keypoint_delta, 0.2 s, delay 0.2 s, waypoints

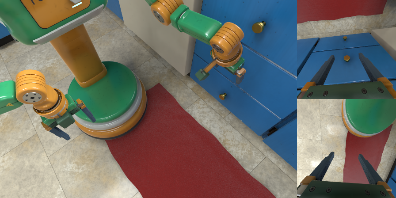R -260 510 201, 0 100 1, 79 0 61, 80. L 217 503 374, 32 90 28, -61 -3 79, 80. Camera 931, -8 87 49, 100 9 0

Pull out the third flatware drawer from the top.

R500529501500500498499501498 L500530500
